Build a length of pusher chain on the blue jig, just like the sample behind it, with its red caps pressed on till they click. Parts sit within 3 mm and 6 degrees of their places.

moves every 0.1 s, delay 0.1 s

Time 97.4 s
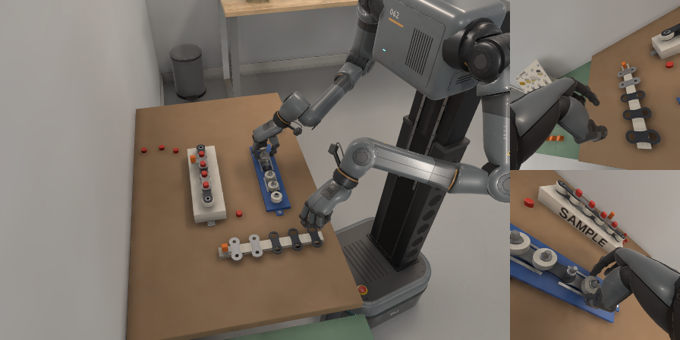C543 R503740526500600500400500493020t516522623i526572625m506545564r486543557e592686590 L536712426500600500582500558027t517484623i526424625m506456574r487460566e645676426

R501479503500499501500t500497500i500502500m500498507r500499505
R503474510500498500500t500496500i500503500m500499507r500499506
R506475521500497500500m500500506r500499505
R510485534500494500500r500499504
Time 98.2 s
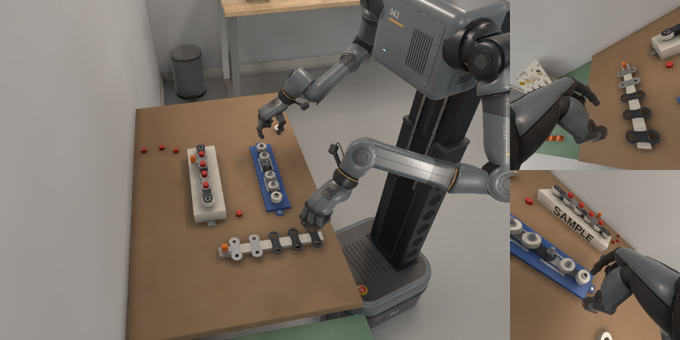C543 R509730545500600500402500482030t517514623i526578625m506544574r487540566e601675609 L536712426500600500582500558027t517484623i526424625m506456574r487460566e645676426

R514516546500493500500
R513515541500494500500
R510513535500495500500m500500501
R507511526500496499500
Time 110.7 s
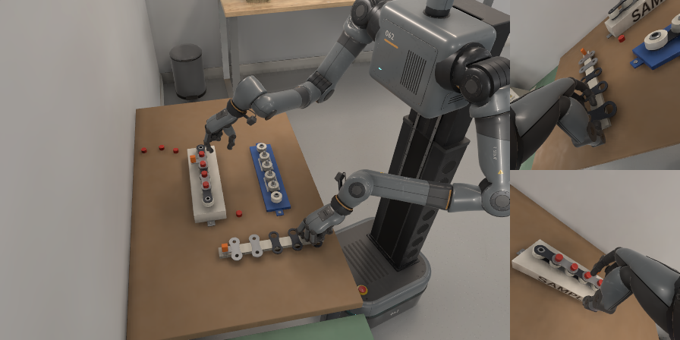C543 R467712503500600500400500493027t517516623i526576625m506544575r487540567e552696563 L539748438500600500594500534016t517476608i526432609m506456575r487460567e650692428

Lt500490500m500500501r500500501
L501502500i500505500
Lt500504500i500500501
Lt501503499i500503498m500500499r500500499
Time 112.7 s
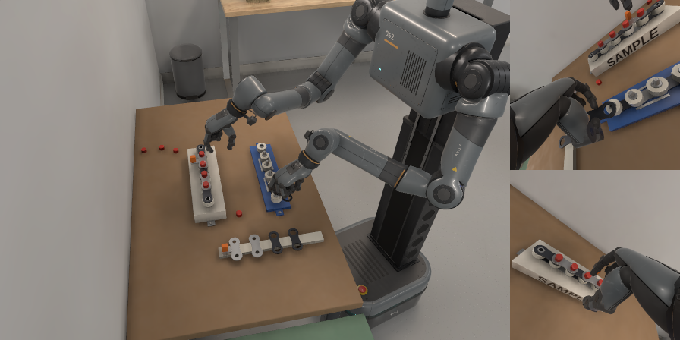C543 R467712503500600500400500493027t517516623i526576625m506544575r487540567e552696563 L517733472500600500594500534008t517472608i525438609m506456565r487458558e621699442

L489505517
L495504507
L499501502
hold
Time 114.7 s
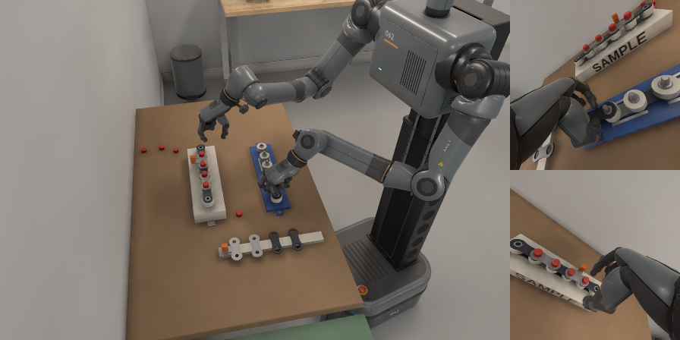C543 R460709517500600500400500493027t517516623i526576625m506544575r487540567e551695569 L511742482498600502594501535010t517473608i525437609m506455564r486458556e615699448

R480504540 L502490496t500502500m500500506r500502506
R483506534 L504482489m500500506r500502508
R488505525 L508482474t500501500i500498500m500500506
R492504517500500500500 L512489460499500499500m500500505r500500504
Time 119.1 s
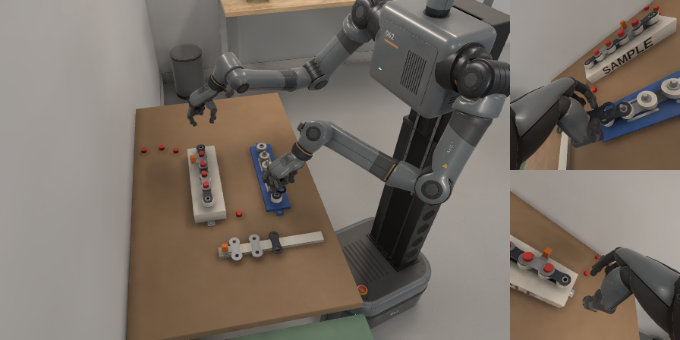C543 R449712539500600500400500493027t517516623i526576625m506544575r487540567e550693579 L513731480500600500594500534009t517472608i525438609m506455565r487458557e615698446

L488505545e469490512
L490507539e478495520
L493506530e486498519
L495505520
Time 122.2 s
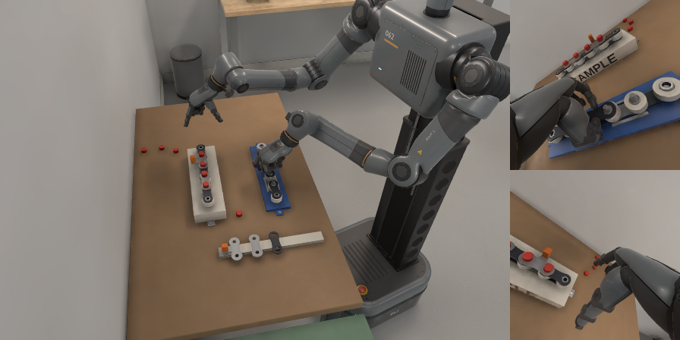C543 R449712539500600500400500492070t517487622i529604624m506544575r487540567e550693579 L506742506497600504593501536009t517472608i525438609m506455563r486457557e601696456

Rt500514502i499487499
Rt500511500i499490494 Lt500502500i500498500
Rt500509494i499490487 L500499500t500503500i500497500
Rt500509489i499489485 L500497499t500504500i500494500m500501505r500502504
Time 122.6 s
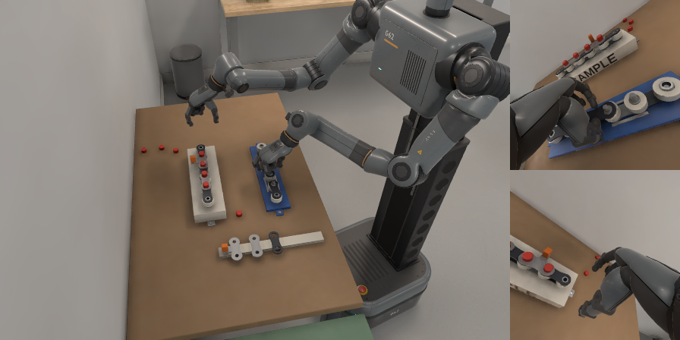C543 R449712539500600500400500492046t517503624i527586622m506544575r487540567e550693579 L506742506497600504593501536011t517473608i525437609m506455563r486457557e601696456

Rt500511485i499490490 L500487497t500502500m500500506r500501505
R502500498t500510488i499490496 L501476493500499500500m500500506r500501505
R508501488t500510493i500496499 L503471479499498499500t500501500i500498500m500500506r500501505e502498485
R515502476t500504499 L505471464499498499500m500500505r500501504e503495472
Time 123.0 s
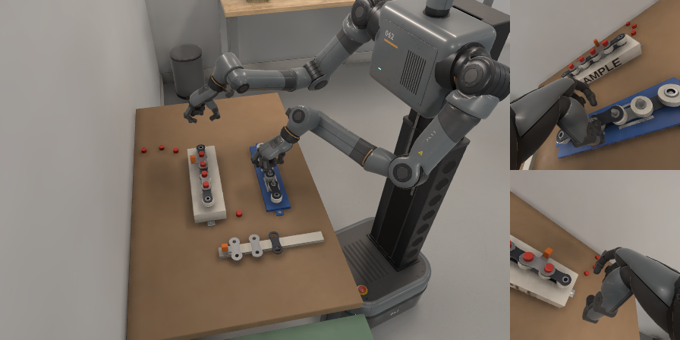C543 R450712539500600500400500493025t517516609i526572609m506544575r487540567e550693579 L506735504497600504593501537016t517476608i526431610m506456569r487458562e601695455

R521503463500501500500t500502499i499496499m500500499r500500499 L506472454500497500500m500500504r500501504e507495467
R526503456i500498500m500500501r500500501 L507474450500497500500e511496470
R528504453t500504499r500500501 L507475450499497499500e513496474
R528504454500501500500t500502500i500499500m500501500r500501500 L507475451499497499500e512494476
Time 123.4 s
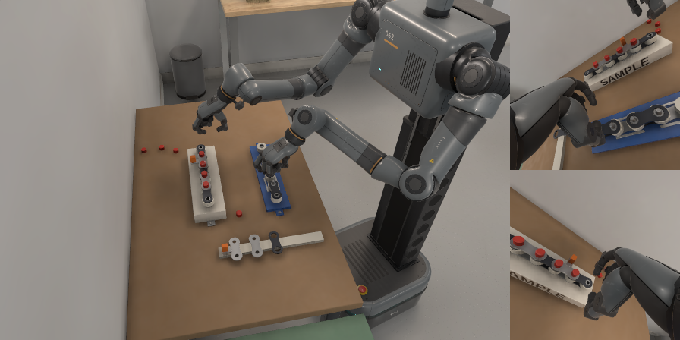C543 R459714522500600500400500494020t517520607i526569608m506544575r487540567e553696573 L509723483497600503591501541017t517477608i526430610m506456574r487460567e604694443

R527504455t501505499i500495498m500500497r500500497 L506476452499497499500e512493477
R527504454500501500500t500500501i500500501m500500499r500500499e500500485 L506475451500497499500e511493477
R527504453t500501501i500502501m500500501r500500501e495498489 L506475451500497499500
R528505454500501500500e493496488 L506475450499497499500
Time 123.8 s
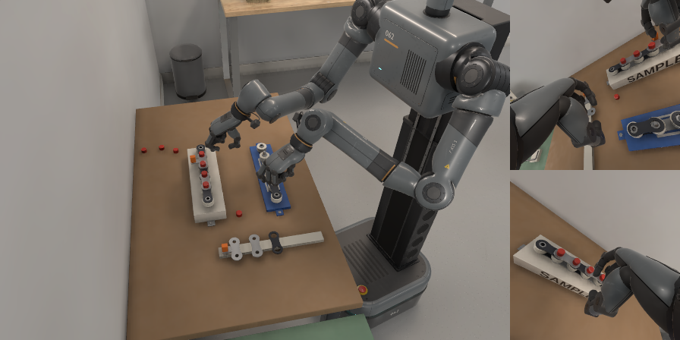C543 R471715502500600500400500495016t518523607i526568608m506544574r487540565e555697565 L511712462498600502589501545017t517477608i526430610m506456574r487460567e610691432

R528504454m500500501r500500501e491494486 L506475450499497500500
R527505455500501500500e488492486 L506475451499496500500
R527510456e487491485 L507475451499496499500
R526515457e485489485 L506476451499497499500
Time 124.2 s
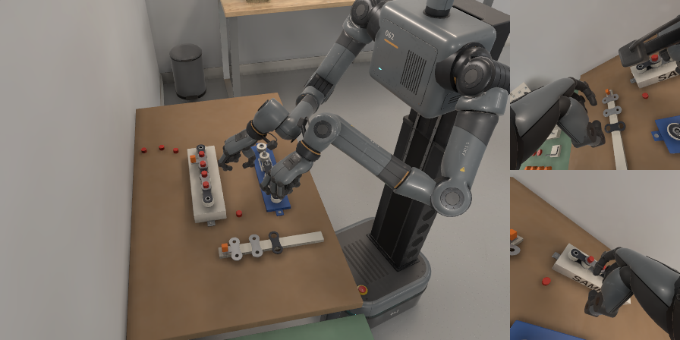C543 R483718481499600500400499497017t518523608i526570609m506544575r487540567e551695559 L513701440498600501587501550017t517477608i526430610m506456574r487460567e614687423

R525520457500501500500e483487483 L506477450500497500500
R524521459e483484480 L506477450500497500500
R524522459e491486475 L507478449499497499500
R524522459499501500500e503491468 L507479450499497499500
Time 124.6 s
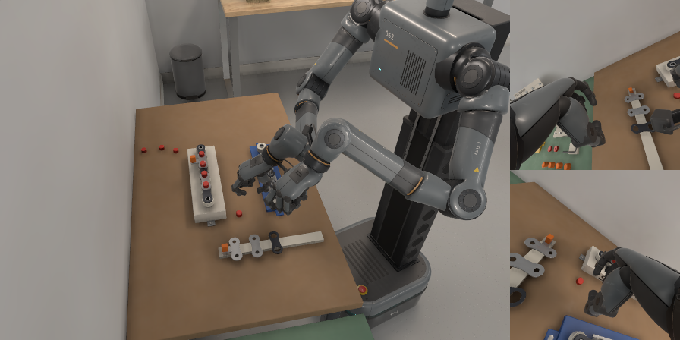C543 R493726462499600501400499498017t517523608i526570609m506544575r487540567e544689551 L516691418499600501585500553017t517477608i526430610m506456574r487460567e618682416

R525522458e512494463 L506481454499497500500
R525521459e515491462 L505483459499497500500
R523519462499500500500e510486465 L504488468
R519517468e505483469 L503493479500498500500
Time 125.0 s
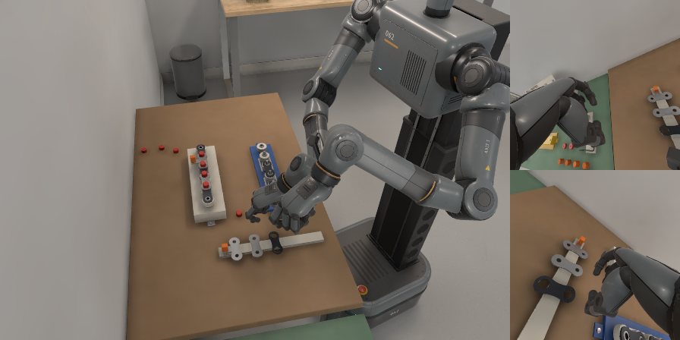C543 R504736444500600501400500499017t517523608i526570609m506544575r487540567e547685535 L518684399500600500582500557017t517477608i526430610m506456574r487460567e619676410

R512515478499501500500e503485476 L501496490
R506512488e502489485
R503506495e500495493
hold
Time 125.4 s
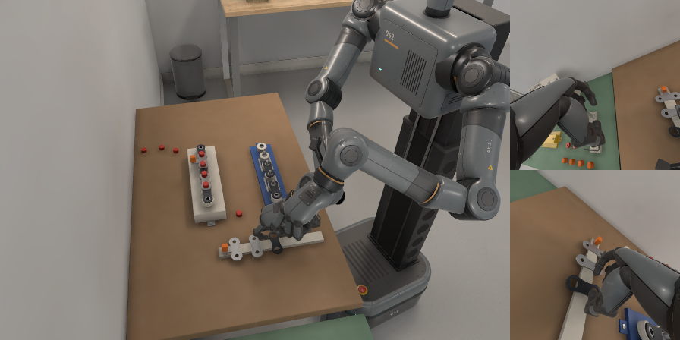C543 R509743435500600501400500500017t517523608i526570609m506544575r487540567e549678524 L518682394500600500582500558017t517477608i526430610m506456574r487460567e619674409

R500500500
hold
hold
R502505498
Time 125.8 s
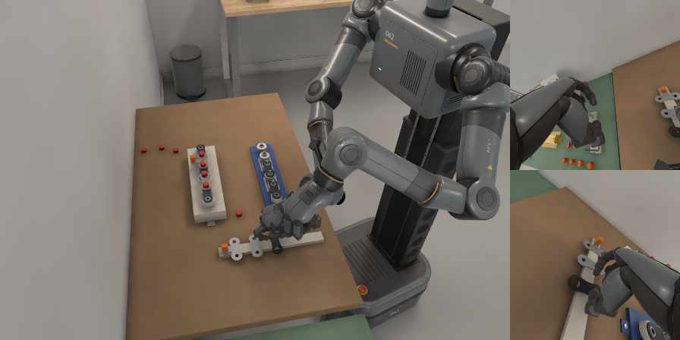C543 R509743435500600500400500500017t517523608i526570609m506544575r487540567e549678524 L518682395500600500582500558017t517477608i526430610m506456574r487460567e619674409

R504510497500501500500t500502500i500498500e504497493
R503510498t500503499i500498499m500500499r500500499e502496494
R501508499i500498500m500500499r500499500e501496497
R500506500t500507500i500493500m500500501r500499500e499497498
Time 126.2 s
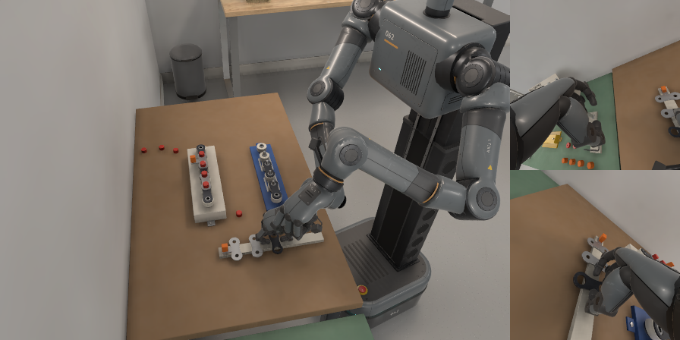C543 R510747434500600500400500501014t518525608i526568609m506544575r487540566e550677521 L518682395500600500582500558017t517477608i526430610m506456574r487460567e619674409

Rt500505500i500495500m500500501r500500501e498498499
Rt500501499i500498499m500500499r500501499
R499501501t500501499i500498499m500500497r500500498
Rt500502499i500497499r500500497
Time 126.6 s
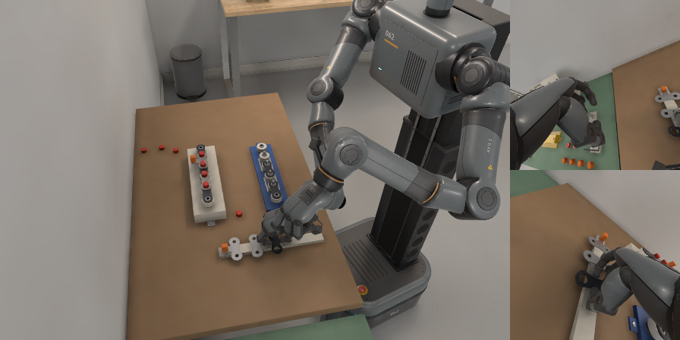C543 R510748434500600500400500501009t517529607i526564608m506544574r487540566e550676521 L518682395500600500582500558017t517477608i526430610m506456574r487460567e619674409

Rm500500497r500500497
R500500500t500503499m500500497r500500497
R500499500i500497499m500500497r500501498e495496501
R500497500r500501498e493495501
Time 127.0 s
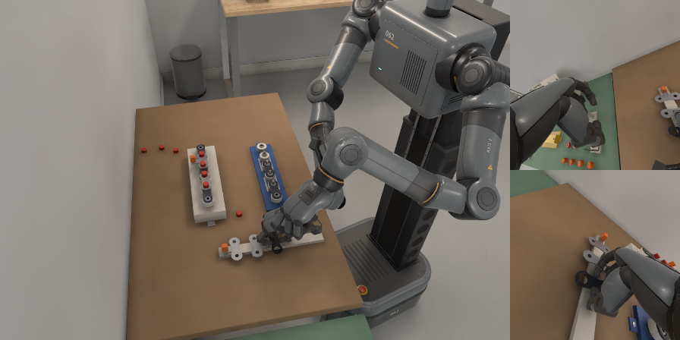C543 R510748434500600500400500501008t517529607i526564609m506544570r487540563e550676521 L518682395500600500582500558017t517477608i526430610m506456574r487460567e619674409

R499494501i500496499e491496503
R500486506t501504499m500500499e486498511
R499479514t501505499i500495498m500500498r500500499
R498480530t501506498r500501498
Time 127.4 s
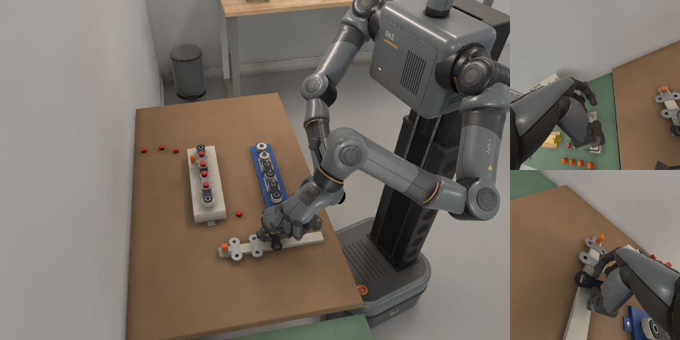C543 R510743436500600500400500501008t517529607i525563609m506544569r487541561e545674523 L518682395500600500582500558017t517477608i526430610m506456574r487460567e619674409

R496484545t501507498i499494497m500500498
R494485553i499493497m500501498r500501498
R494486554t501508497m500500498r500500498e480506555
R495488554m500501498r500500498e484502554
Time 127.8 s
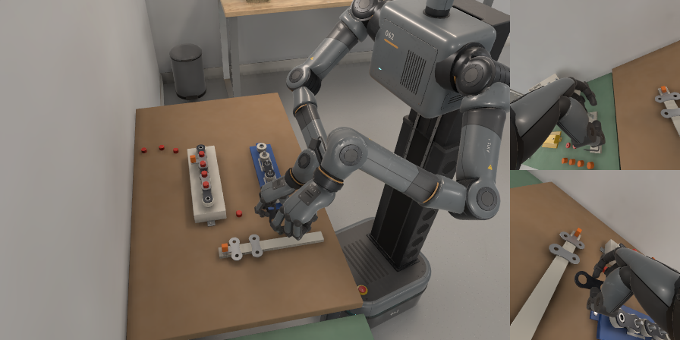C543 R508736455499600499400499501008t517529608i525563609m506544566r487542559e535678543 L518682395500600500582500558017t517477608i526430610m506456574r487460567e619674409

R495489554e489500553
R495491554501500499500e494498553
R495494555e497495553
R494497556e501492554
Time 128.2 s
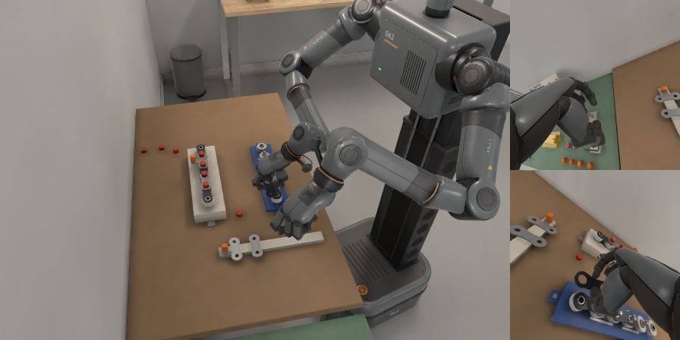C543 R506731478500600500400500500008t517529608i525563609m506545565r487542557e531679567 L518682395500600500582500558017t517477608i526430610m506456574r487460567e619674409

R494499556e504489554
R495501555e506485553
R494501555
R494501555
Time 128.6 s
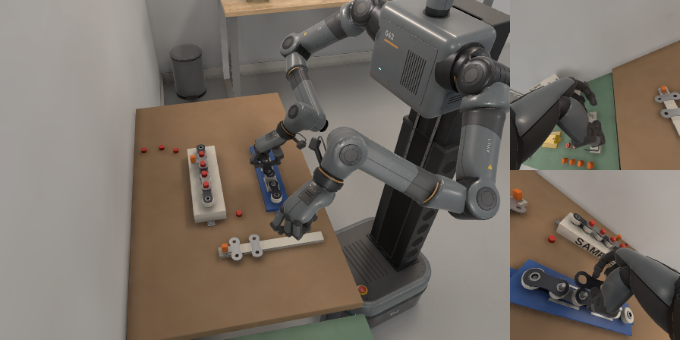C543 R504731503500600500400500500008t517529608i525563609m506545565r487542557e532674591 L518682395500600500582500558017t517477608i526430610m506456574r487460567e619674409

R495502554
R495503550e513471541
R495504544
R496504533
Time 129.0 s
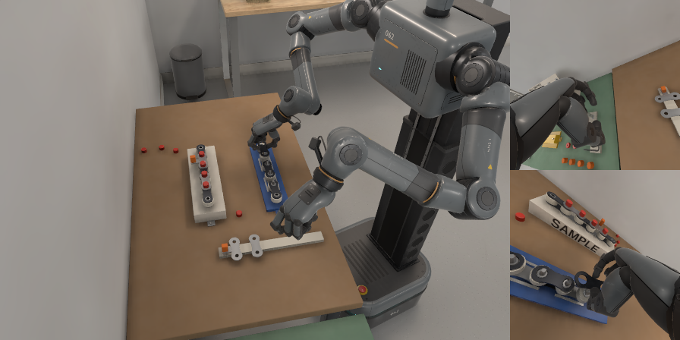C543 R502732525500600500400500500008t517529608i525563609m506545565r487542557e539663611 L518682395500600500582500558017t517477608i526430610m506456574r487460567e619674409

R498503521
R499501511
hold
hold
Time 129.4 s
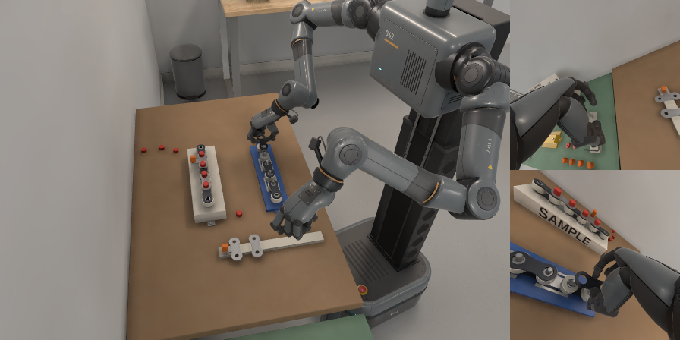C543 R501733533500600500400500500008t517529608i525563609m506545565r487542557e542656618 L518682395500600500582500558017t517477608i526430610m506456574r487460567e619674409

hold
R501508496499500501500
R502516493
R503515494499500501500
R502511498
